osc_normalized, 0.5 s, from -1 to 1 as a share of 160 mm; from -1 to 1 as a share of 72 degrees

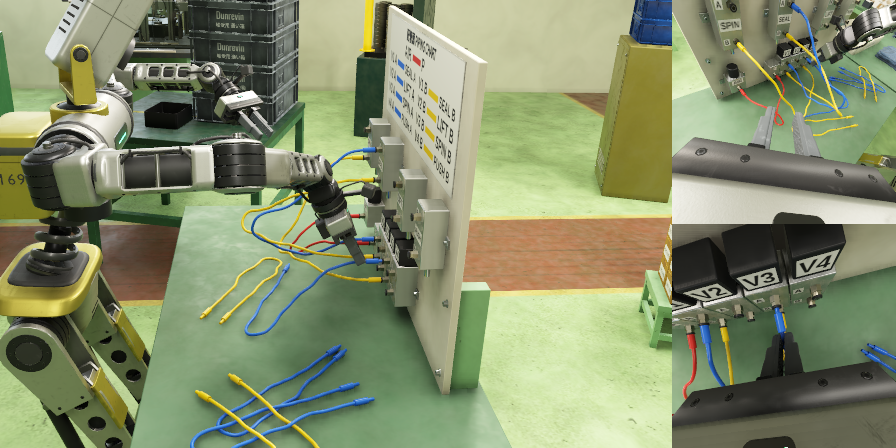R 575 -33 122, 47 0 -88, 1 -100 0, 4. L 379 339 280, 61 -61 -51, -71 -71 0, 26. Base. Camera 383 -1331 758, 10 91 -39, 99 -9 3

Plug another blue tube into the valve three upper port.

[0.162, -0.022, 0.010, -0.001, -0.030, 0.001, 0.99, 0.000, 0.000, 0.000, 0.000, 0.000, 0.000, 0.53, -0.002, 0.000, 0.000]
